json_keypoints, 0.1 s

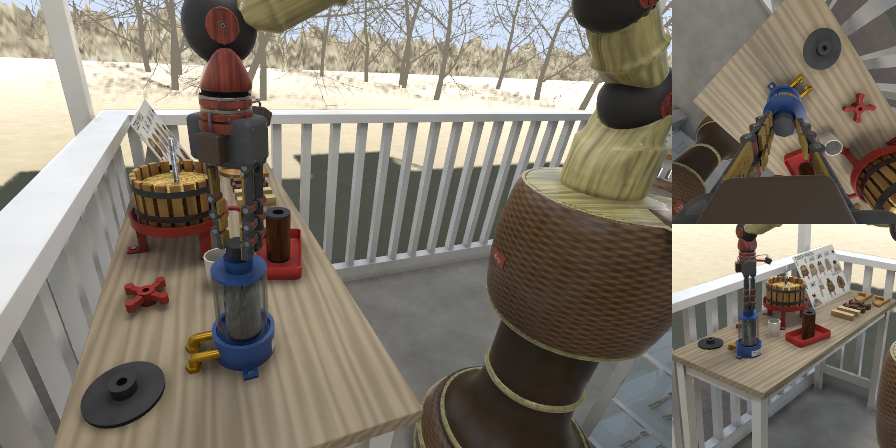R 747 272 221, -1 0 -100, 96 -30 -1, 36. Camera 609 736 492, -1 -89 -45, -100 -2 6
{"arm": {"points": [748.2, 272.6, 341.5, 720.4, 280.5, 221.7, 773.7, 264.0, 221.3]}}

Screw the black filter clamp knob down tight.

{"arm": {"points": [748.1, 272.3, 341.3, 730.6, 288.9, 221.5, 762.9, 255.9, 221.2]}}
